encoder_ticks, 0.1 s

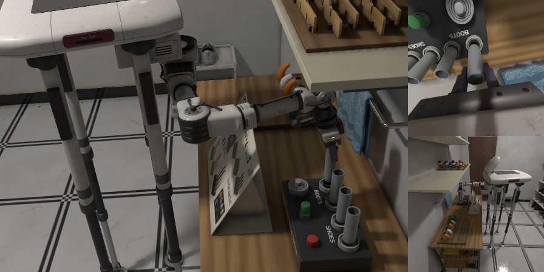R joints 99 93 -86 104 90 -80 17, 632 -375 194, 23 -5 -97, 20 98 0, 34. Torso joints 663. Base. Camera 47 -1393 1091, 15 80 -58, 97 -23 -7
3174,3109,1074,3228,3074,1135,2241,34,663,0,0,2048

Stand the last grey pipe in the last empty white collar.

3169,3104,1067,3223,3071,1134,2240,24,663,0,0,2048
